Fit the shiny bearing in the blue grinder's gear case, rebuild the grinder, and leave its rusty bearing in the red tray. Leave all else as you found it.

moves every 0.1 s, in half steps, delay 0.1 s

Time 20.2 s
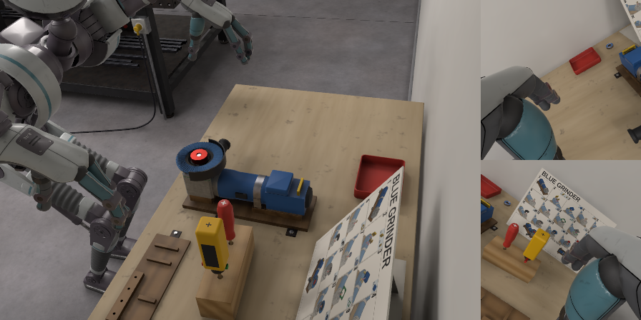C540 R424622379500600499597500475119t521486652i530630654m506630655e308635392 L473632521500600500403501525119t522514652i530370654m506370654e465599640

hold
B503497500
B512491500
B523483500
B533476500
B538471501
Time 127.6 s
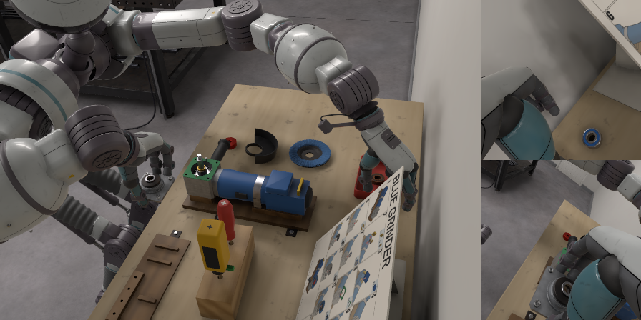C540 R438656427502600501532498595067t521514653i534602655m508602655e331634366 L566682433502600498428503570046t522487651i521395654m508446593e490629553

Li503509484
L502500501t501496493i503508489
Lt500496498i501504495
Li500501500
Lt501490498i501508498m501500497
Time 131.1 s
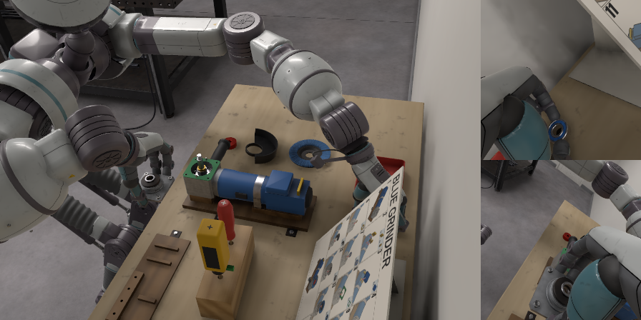C540 R438656427502600501532498595067t522514653i534602655m509602654e331634366 L562700428503600497428504570017t524469633i526417635m508446593e490637550

L500498500t501488496i502511495m500500496
L500488500t501487496i502513496m500500496
L500478500m501500496
L500470500m501500496
L500466500m500500496
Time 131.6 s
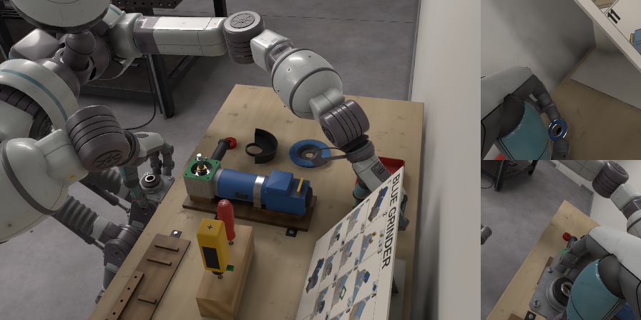C540 R438656427502600501532498595067t522514653i534602655m509602654e331634366 L562698428503600497428504570014t525467632i526418635m508446587e490636551

L502460501m500500496
L500468500
L500484500m500500497
hold
Lm500499498
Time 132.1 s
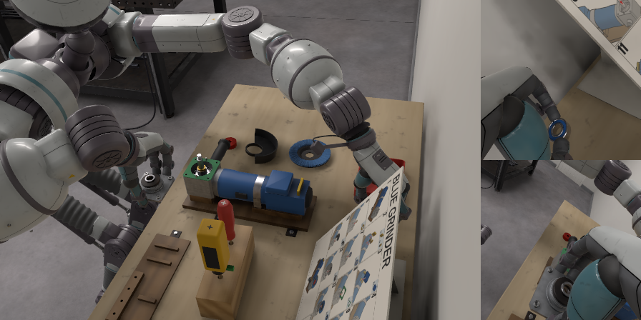C540 R438656427502600501532498595067t522514653i534602655m509602654e331634366 L562690428503600497428504570014t525467633i526418635m509446581e490633551

hold
L499494502
L496472502i502514494m500499499
L488448504e500464507
L465428511500502500500
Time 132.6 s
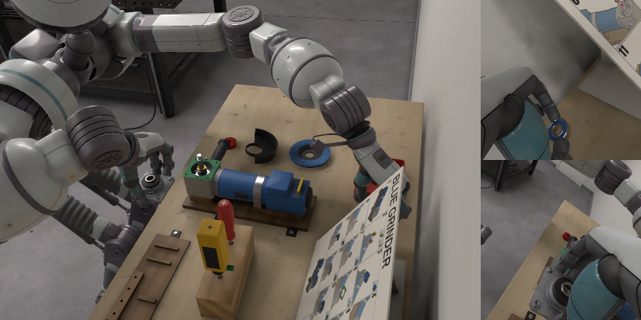C540 R439656427502600501532498595067t522514653i534602655m509602654e331634366 L562688428503600497428504570015t525467633i526418635m509445579e490632551

L438420519
L414438530500502500500e508442565
R499498502 L398460537502502501500e505446574
L390474539502504501500e503454569
L387476535502504501500e500460559
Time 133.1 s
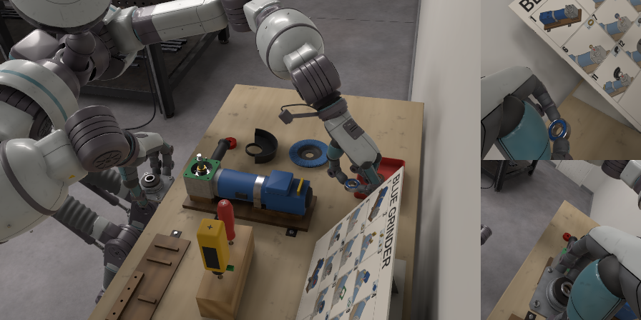C540 R438656427502600501532498595067t522514653i534602655m509602654e331635366 L544672434504600497429505571015t525467633i526418635m509444579e491617565

L386480536e498466551
L386480536502504501500e496466547
L388476537e492462545
L388478537e491464537
L386478536503504502500e491468530
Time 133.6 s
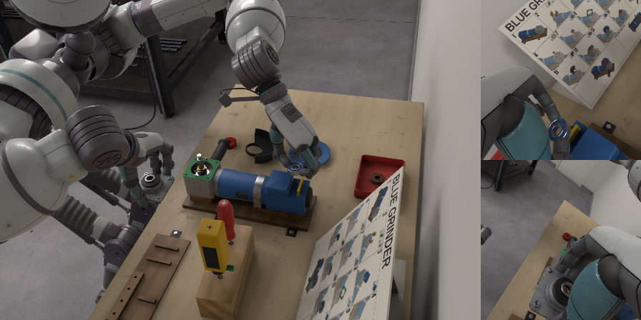C540 R438656427502600501532498595067t522514653i534602655m509602654e331634366 L514665444505600497432506573015t525467633i526418635m509444579e491606580

L387476535e488464526
L389478536e488464523
L389478536502504501500e487466520
L388476537e486466515
L389480536e485464509
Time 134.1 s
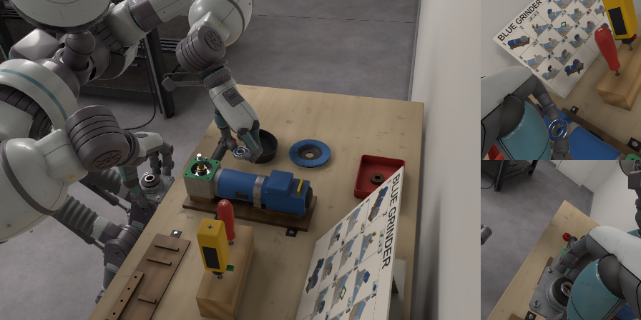C540 R438656427502600501532498595067t522514653i534602655m509602654e331634366 L483659453505600497434506575015t525467633i526418635m509444579e487597588

L402490530502502501500e493484500
L423504524502504501500e508518495
L456524512e515536491
L485538505
L497528501
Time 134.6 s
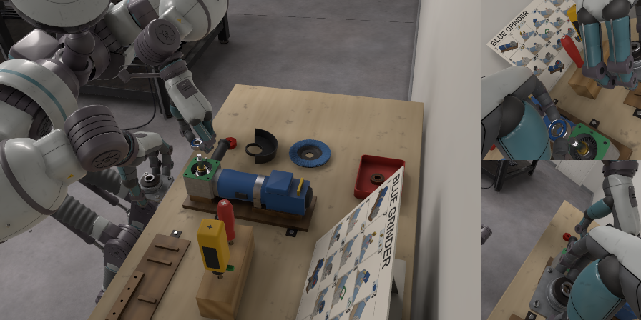C540 R438656427502600501532498595067t522514653i534602655m509602654e331634366 L461659460506600497435506576015t525467633i526418635m509444579e487596588

L498510499
L498498499502500501500
hold
L500500500
hold
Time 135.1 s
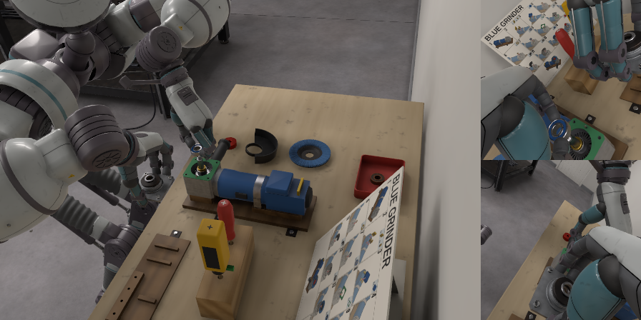C540 R438656427502600501532498595067t522514653i534602655m509602654e331634366 L461662460505600498435504576015t525467633i526418635m509444579e488599588

hold
hold
L500510500
L500520500
L500524500
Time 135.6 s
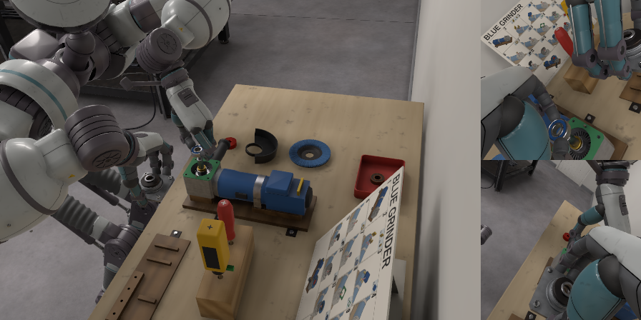C540 R438656427502600501532498595067t522514653i534602655m509602654e331634366 L461664460505600498435504576015t525467633i526418635m509444579e488599587

L503522499
L500518500
L500514500
L500508500
hold
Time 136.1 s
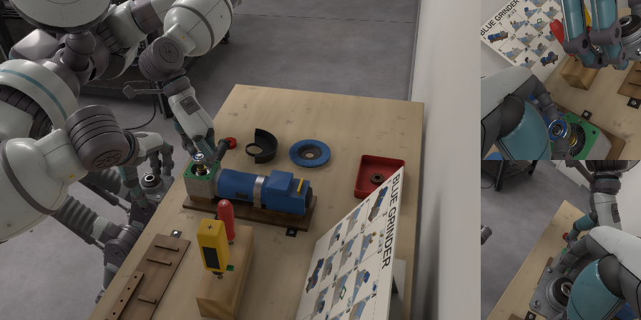C540 R438656427502600501532498595067t522514653i534602655m509602654e331634366 L461669460504600498435504576015t525467633i526418635m509444579e489602587

hold
hold
L500510500t501481493i504520490e500498500
L500518500t501482493i504519491
L500514500t500494498i501507498
Lt500501500i499500500
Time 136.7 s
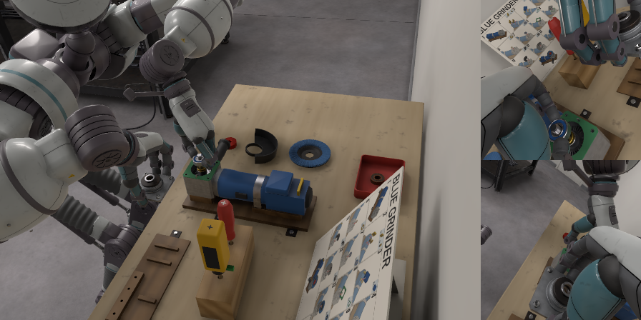C540 R438656427502600501532498595067t522514653i534602655m509602654e331634366 L461670460505600498435505576015t525466633i526418635m509444579e489603586

Li499499500
Lt500501500i500499500
Lt500501500i500499500
Lt500504500i499497500
Lt500505500i499497499
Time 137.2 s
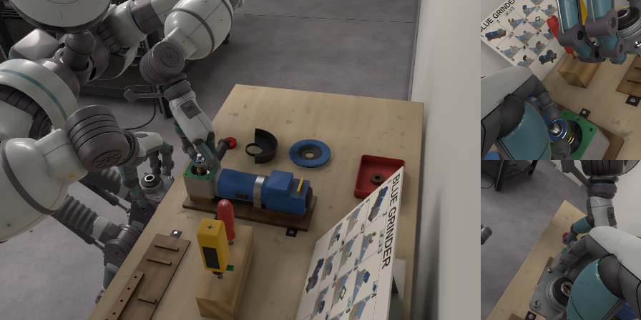C540 R438656427502600501532498595067t522514653i534602655m509602654e331634366 L461671460505600498435504576018t525468633i526416636m509444579e490603586

hold
Lt500501500i500498500m500501505
L500496500t500499500i500499500m500502508
L500478500m500502509
L500458500m500500508
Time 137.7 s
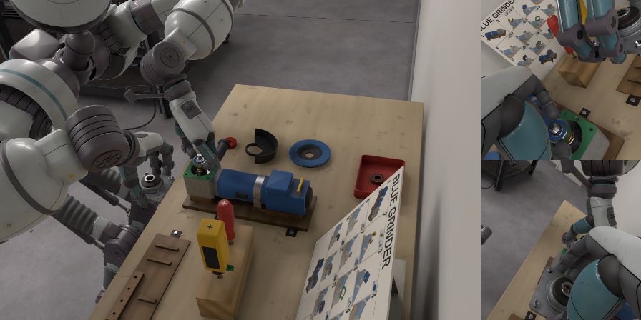C540 R438656427502600501532498595067t522514653i534602655m509602654e331634366 L461671460505600498435504576023t524472633i525412635m509446583e490603586

L500448500m500499506
L500450500e490474508
L500470500m500500502e492480505
Le496490500
Lm500500501
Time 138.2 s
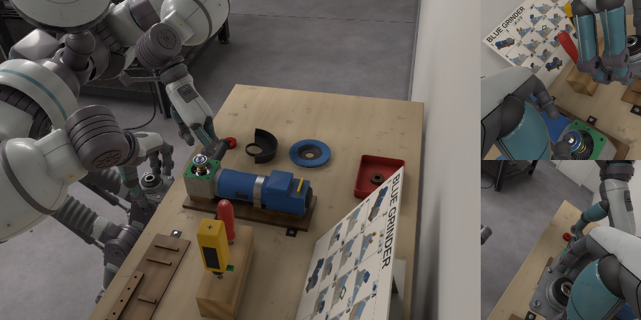C540 R438656427502600501532498595067t522514653i534602655m509602654e331634366 L461660460505600498435504576022t524472633i525412635m509446592e487598588

hold
hold
Lt500500502i500499503m500500501
Lt500506510i500490512m499499514
Lt500522519i501474519m498482542
Lt501533518i506465515m499455556
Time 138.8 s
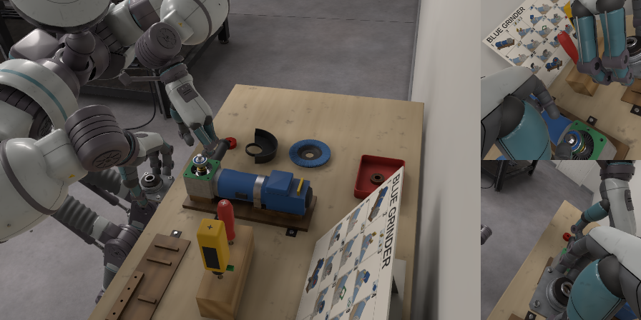C540 R438656427502600501532498595067t522514653i534602655m509602654e331634366 L461660460505600498435504576028t524475639i525406643m508446601e487597588

Lt498535508i508471506m501429545
Lt497523500i507487501m502447521
Lt497511498i504494499m502468503
Lm501486500
hold
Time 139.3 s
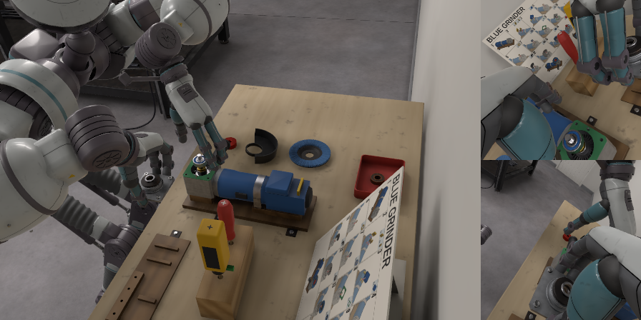C540 R438656427502600501532498595067t522514653i534602655m509602654e331634366 L461660460505600498435504576119t522513652i533372654m509377654e487597588

Lt500492501i500501500m500504500
L496506500500500504500t500489502i500503500m500511500
L493512500t500487502i500506500m500511500
L494510501500500504500t500488500i501506498m500509500
Lt500489500i501504498m500509500
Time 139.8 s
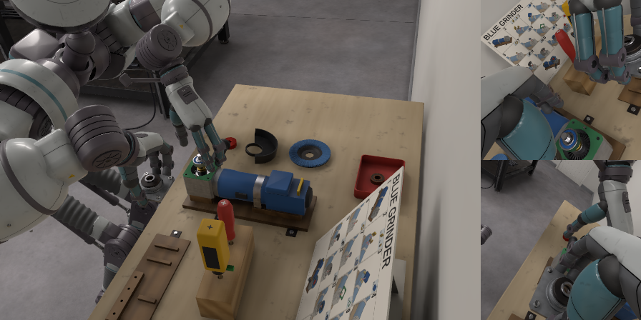C540 R438656427502600501532498595067t522514653i534602655m509602654e331634366 L460662460502600498435503576100t522502654i533381657m509381655e488599588

Lt499490500i501504499m500511500
Lt499491500i500506500m500511500
Lt500490500i500510500m500512500
Lt500491500i500511500m500511500
Lt500491500i500511500m500511500
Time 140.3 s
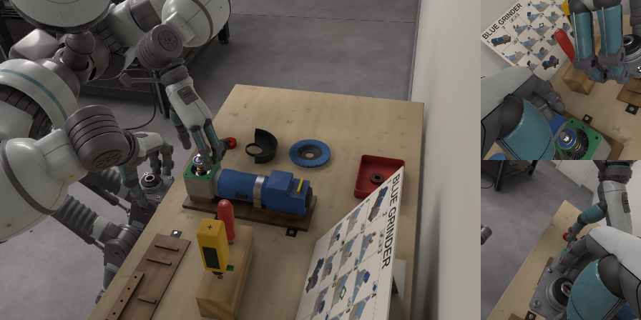C540 R438656427502600501532498595067t522514653i534602655m509602654e331634366 L460662460501600498435503576071t521487653i534392655m509398655e488599588

Lt500491500i500510500m500511500
Lt500492500i500511500m500512500
Lt500491500i500511500m500512500
Lt500491500i500511500m500511500
Lt500490500i500511500m500511500
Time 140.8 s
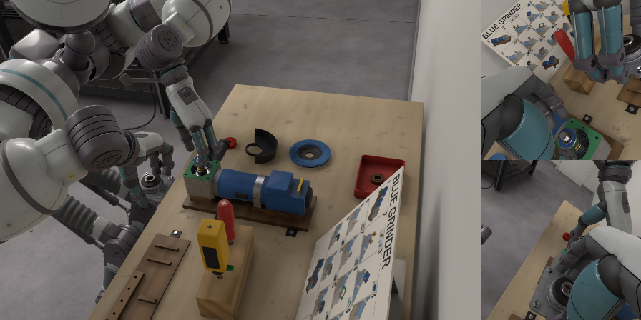C540 R438656427502600501532498595067t522514653i534602655m509602654e331634366 L460662460501600498435503576041t521474654i534409655m509416655e488599588

Lt500490500i500511500m500505500
Rt503544490i497477497m500478494 Lt500489500i500512500m500505500
Lt500496499i500503499m500503499
Lt502482494i499509497m499511496
Lt500499500i500503500m500501500
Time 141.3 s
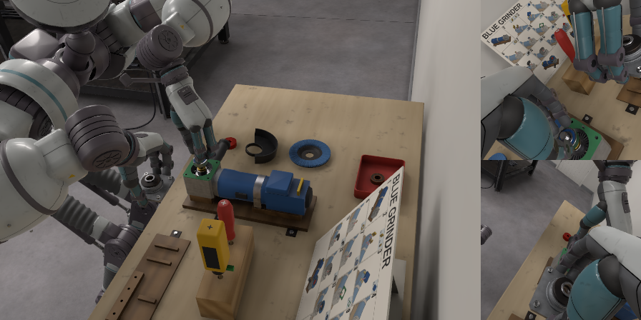C540 R438656427502600501532498595067t522514653i533602655m510602654e331634366 L460662460501600498435503576016t521461653i534423654m509425654e488599588

Lt500495499i499503500m500502500
Lt501485495i499508498m500506497
Lt500503501i500500501m500498501
Lt500501500i500501500m500500501
Lt499511504i501495502m500493503
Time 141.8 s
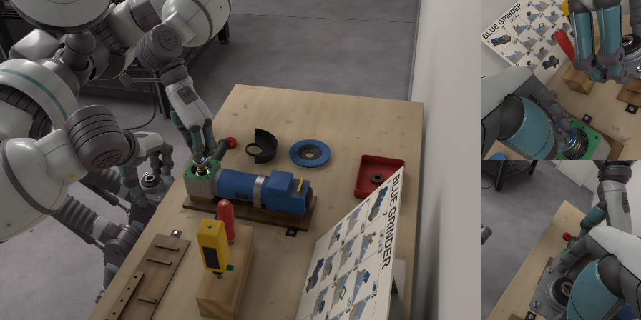C540 R438656427502600501532498595067t522514653i533602655m510602654e331634366 L460661460501600498435503576001t522451651i533429654m509431653e488599588

hold
Lt500504502
hold
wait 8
L500502500
L500508500
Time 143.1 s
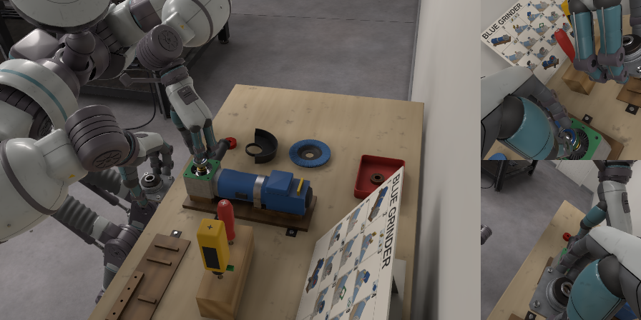C540 R438656427502600501532498595067t522514653i533602655m510602654e331634366 L460662460501600498435503576013t522459654i534426655m509425655e488599588

L500516500
L500520500
L500522500
L499528502t500499499m501499501
L499536502m501498502
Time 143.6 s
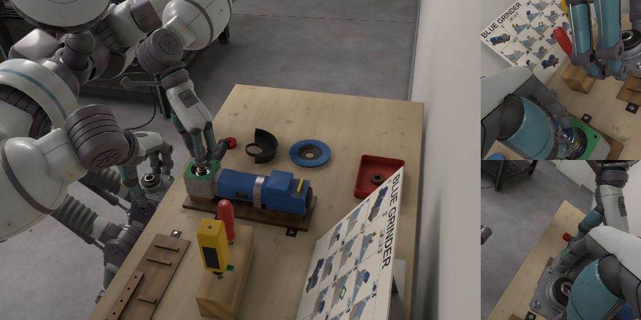C540 R438656427502600501532498595067t522514653i533602655m510602654e331634366 L460664460502600497435504576012t521459654i534426655m508427653e489601588

L500542500m501498502
L500544500e504514491
L500544500m501496503
L500542500
L498540499509500501500i500501500m500495503
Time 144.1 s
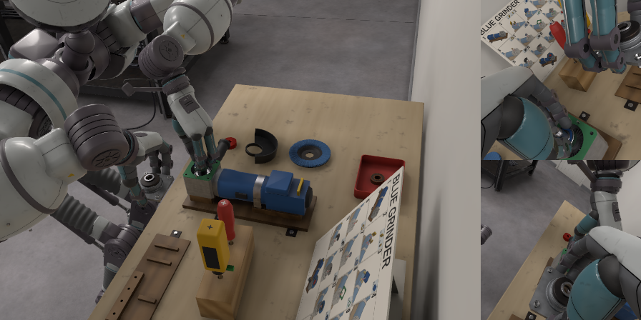C540 R438656427502600501532498595067t522514653i533602655m510602654e331634366 L460667460502600497435504576011t521459653i534426655m509429652e489602587

L499540497512500500500t501494499i499503499m500499502
L503540499505500508500t502488497i499506498m500502500
L504540505494500513500t502483495i499508498m500504500
L500540507491500503500
L497540505494500491500i499507498
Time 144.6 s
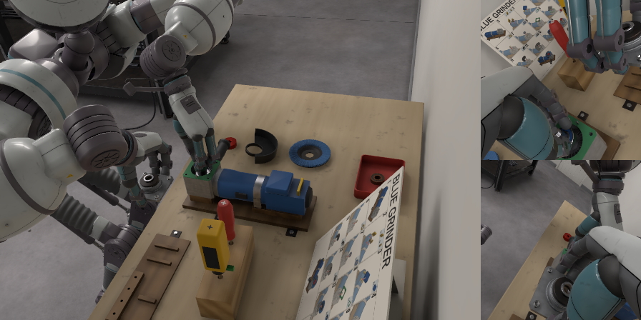C540 R438656427502600501532498595067t522514653i533602655m510602654e331634366 L460668460500600496435503576006t521456652i534428654m509431651e490604587

L497540501502500494500t502488496i499506498m499502500
L501538498509500504500t502490497i499506498m500501500e501504487
L503526499t502493498i499505498e500498493
L503510502m500501501
L502494501t502491498
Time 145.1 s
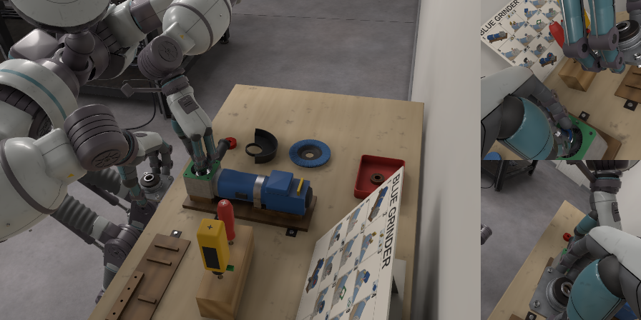C540 R438656427502600501532498595067t522514653i533602655m510602654e331634366 L459668460503600497435504576006t521455652i534427654m509430651e489602587

L502478501
L502456501t501497499i499500499m500497501
L502446501t500509500i500490501m500489501e487468506
L501464498t500518502i501482502m500483502
Lm500485501
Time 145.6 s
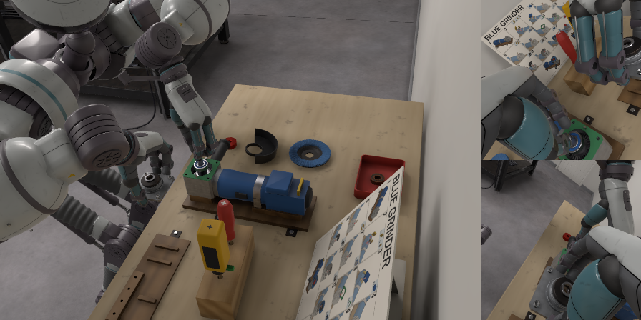C540 R438656427502600501532498595067t522514653i533602655m510602654e331634366 L460659460502600498435503576013t522457652i533424654m509423653e488598588

Lt500511501
Li500497500
hold
L499490502
L500474500
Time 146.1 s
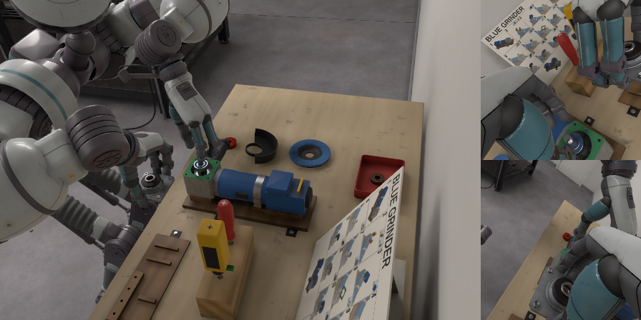C540 R438656427502600501532498595067t522514653i533602655m510602654e331634366 L460659460502600498435503576039t522472653i534412655m509411654e487597588

L500470500
L500482500
hold
hold
hold
L474500507
